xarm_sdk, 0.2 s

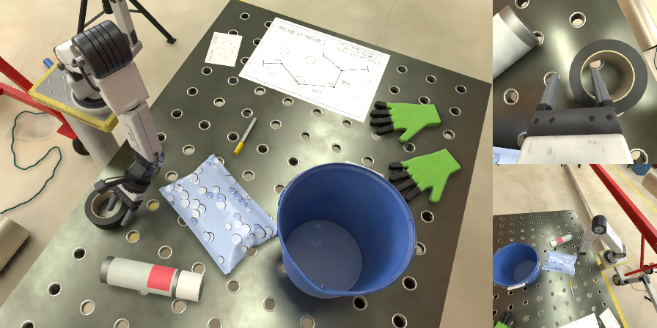R 295 -240 49, -22 -71 -66, -96 29 0, 50. Camera 746 -430 995, -20 44 -88, 90 43 1
arm.set_servo_cartesian([295.2, -239.8, 49.4, 179.9, -48.3, -106.8])
arm.set_gripper_position(625)

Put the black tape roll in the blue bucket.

arm.set_servo_cartesian([294.6, -243.9, 40.4, 179.9, -48.3, -106.8])
